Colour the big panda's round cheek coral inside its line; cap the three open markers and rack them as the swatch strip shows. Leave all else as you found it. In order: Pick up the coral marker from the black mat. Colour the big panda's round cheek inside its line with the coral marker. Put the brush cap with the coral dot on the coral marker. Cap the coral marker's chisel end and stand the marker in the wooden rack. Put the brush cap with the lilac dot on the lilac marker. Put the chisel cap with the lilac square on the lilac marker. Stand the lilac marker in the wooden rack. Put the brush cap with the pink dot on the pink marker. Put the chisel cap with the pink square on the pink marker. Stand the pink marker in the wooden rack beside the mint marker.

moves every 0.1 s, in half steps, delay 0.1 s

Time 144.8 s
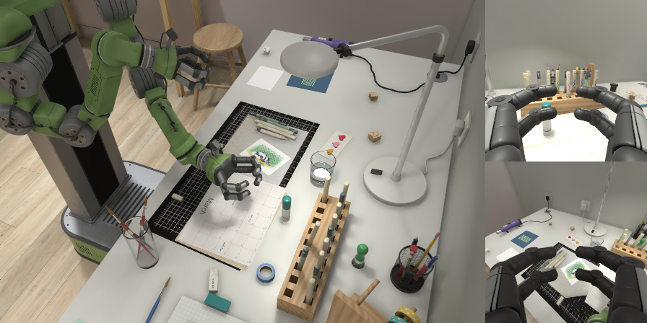C547 R475659486589542518520500402024t518480631i518520630m482520631r482480630e378698475 L504704423578491438438500422024t518521631i518480630m482479630r482520630e418697527

hold
hold
hold
hold
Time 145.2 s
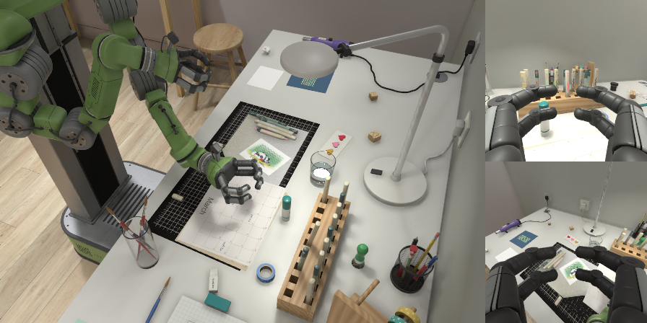C547 R475660484589542519520500402024t518480631i518520630m482520631r482480630e378698475 L505704421578492438438500422024t518521631i518480630m482479630r482520630e418697526

hold
hold
hold
hold
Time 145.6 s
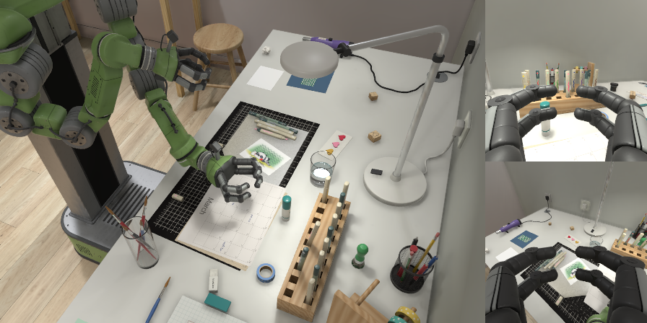C547 R475660484589542519520500402024t518480631i518520630m482520631r482480630e378698475 L505704421578492438438500422024t518521631i518480630m482479630r482520630e418697527

R500506504485492500500e515504500 L506486498511506491500t500505500i500494500m500495500r500506500
R505514507468482500500 L519474494527514480500t500511501i500489500m500490500r500511500
R511524511445468503500e530500499 L541466500546524466500t500513504i500484506m500485506r500516506
R513534512426456504500e537498500 L560462510563532454500t500513510i500482514m500482514r500518514
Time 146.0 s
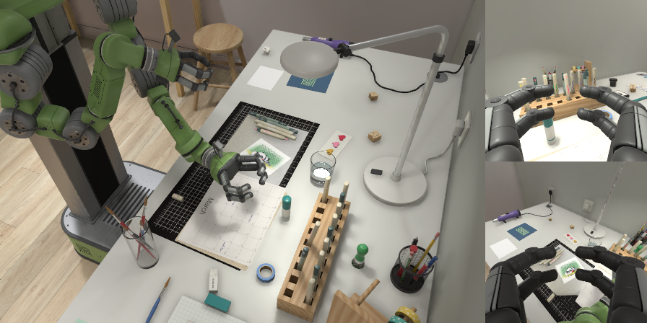C547 R476663485586548520534477409024t518480631i518520630m482520631r482480630e382699475 L509700420570494429432525431043t518530632i518471632m482471632r482529632e422693528

R514540514416446502500e533496502 L577472535576536449500t500517514i500487513m500487513r500513513e532470510
R511542515415438503500e523490503 L588490566585536448500i500491509m500490509r500509509e562480531
R508542514415432503500 L589518600589534453500i500494504m500494504r500506504
R508540514416428500500 L581526618585534459500
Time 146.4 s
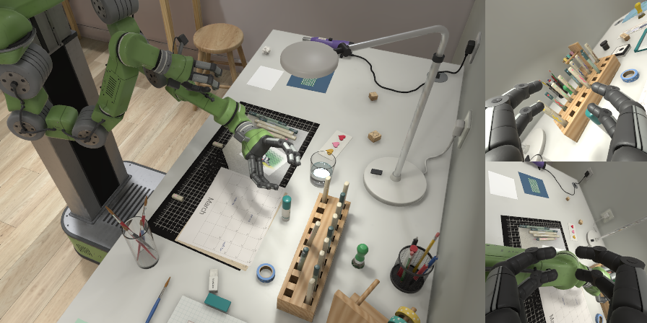C547 R479673488575562521565434462024t518480631i518520630m482520631r482480630e388697475 L527698433552519417441579481075t518546647i518455645m482455646r482545646e435687534

R505544513418426499500 L565544631583534466500
R503544512422422500500 L549550635582536473500
R501544513426418500500 L529556639582538479500e546474527
R500542511429416501500 L513558642582542484500e540476523
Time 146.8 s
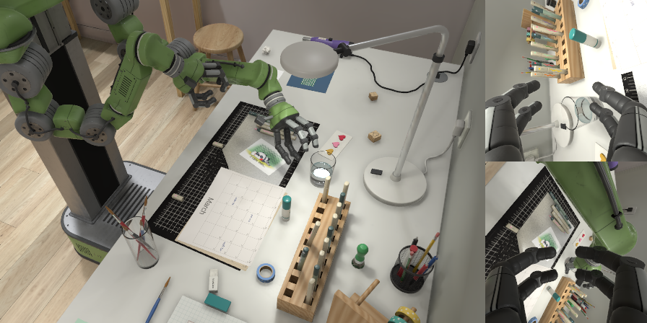C547 R480683490563575521562436545024t518480631i518520630m482520631r482480630e393697477 L538710463539558428465581546078t518547646i518453646m482453646r482547646e445682542

R499544509431414500500 L496556638580548489500
R497544510435410501500e509490505 L481550633580552495500e530480509
R495546509440406501500e500484504 L468542623580556500500e519496499
R492548506442404502500 L462530613579558502500e520484490
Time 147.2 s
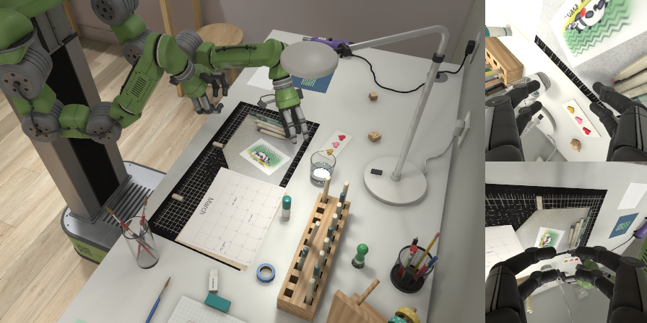C547 R479694493548586519511473596024t518480631i518520630m482520631r482480630e396696478 L535722493521590461497540591078t518547646i518453646m482453646r482547646e450679545

R492550506446402501500 L457518600578560505500e514476481
R492548508451400501500 L458506587573560509500e505478476
R492548506453398502500 L466496566560550510500
R491550504457396505500 L474490543544536508500
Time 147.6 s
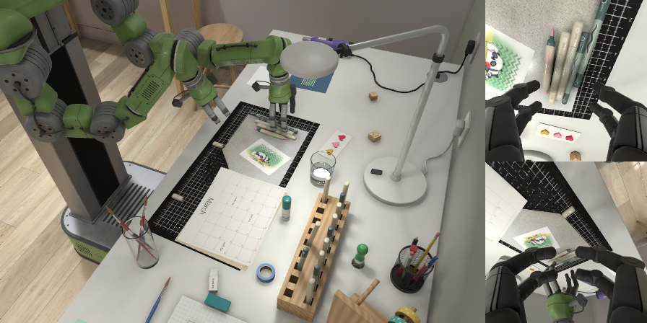C547 R478705494533593515439509579024t518480631i518520630m482520631r482480630e399698479 L527725514510599505538492592078t518547646i518453646m482453646r482547646e451676542

R489550505461394505500 L483492522526520505500
R489550505466392506500 L490498506
R489550505468392507500 L496500500503502501500
R488550503473390507500
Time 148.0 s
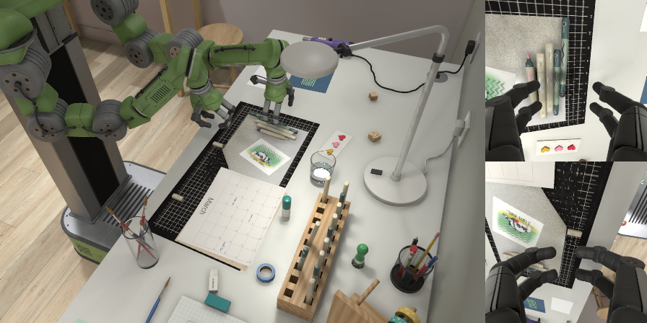C547 R475717495517598510402517506024t518480631i518520630m482520631r482480630e399697481 L525724518508599515546483587078t518547646i518453646m482453646r482547646e451675541

R488550503477388507500
R487550501480390508500
R487544501482398509500
R487536501487412510500
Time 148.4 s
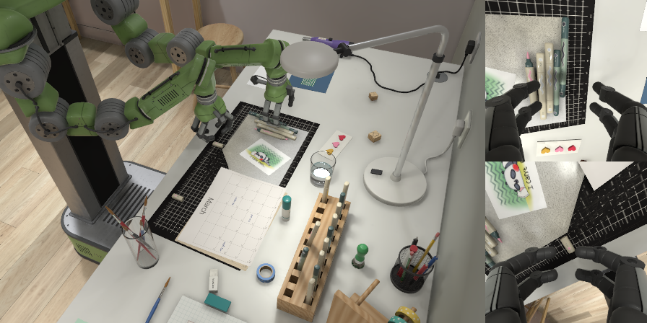C547 R473728495504600503429505430024t518480631i518520630m482520631r482480630e400697482 L525724518508598515547483587078t518547646i518453646m482453646r482547646e451675541

R492524501492438508500 L496498500
R494514500497464503500
R496504500498484501500 L497498499
R497500499500496500500
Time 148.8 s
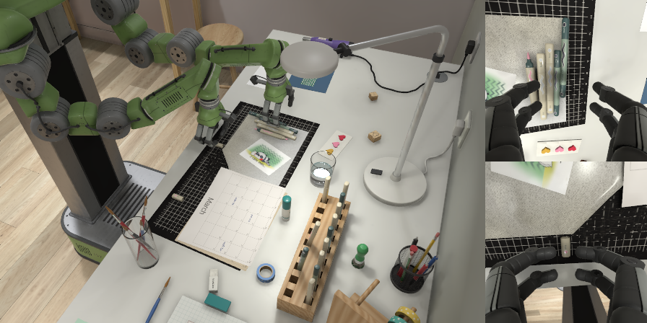C547 R471732495500600500455500411024t518480631i518520630m482520631r482480630e400697483 L525724518508598515547483587078t518547646i518453646m482453646r482547646e451675541

hold
hold
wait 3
R497498497 L497498499
L497498497
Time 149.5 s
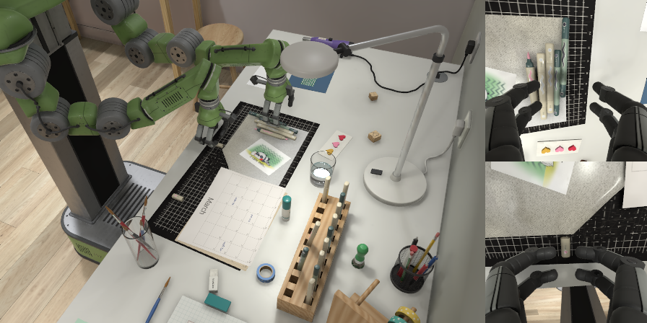C547 R472732495500600500455500411024t518480631i518520630m482520631r482480630e400697483 L525724518508598515547483587078t518547646i518453646m482453646r482547646e451675541

hold
hold
hold
R498502501 L496504502
R498508501 L496508502
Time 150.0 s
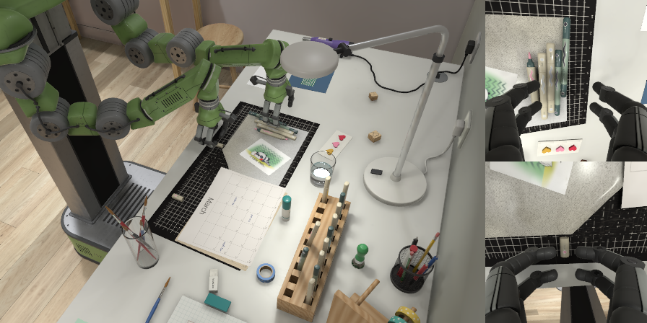C547 R471732494500600500455500411024t518480631i518520630m482520631r482480630e400698483 L525724517508598515547483587078t518547646i518453646m482453646r482547646e451675540

R500516500 L496514500500498500500
R500520500 L496520500
R498522501 L496520500
R497522499 L496514500
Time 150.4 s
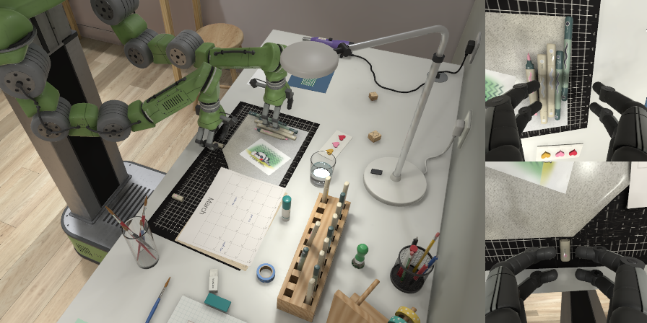C547 R472736495500600500455500411024t518480631i518520630m482520631r482480630e400701483 L525728518508599515546483587078t518547646i518453646m482453646r482547646e450677541

R497516499 L496510500
R498510501t500503500i500497500m500497500r500503500 L496506500
R498504501t500506500i500495500m500495500r500505500 L497502497
Rt500505500m500495500 L496500495
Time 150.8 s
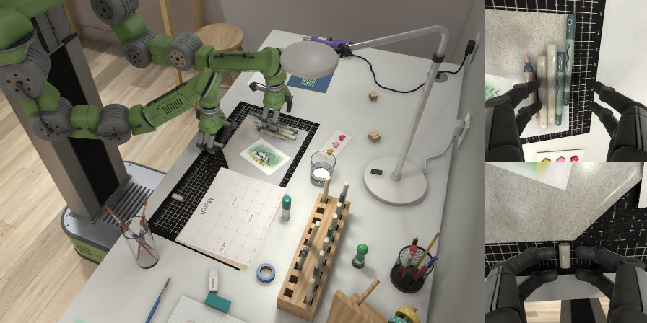C547 R472739495500600500455500411022t518481631i518519630m482519631r482481630e400703483 L524730517508599515546483587078t518547646i518453646m482453646r482547646e450679541

Rt500504500i500495500m500495500r500505500 L495500493
Ri500495500m500495500r500505500 L492502492
Rt500502500i500495500m500495500r500505500 L492502490
Rt500498500i500501500m500495500r500505500 L493504488
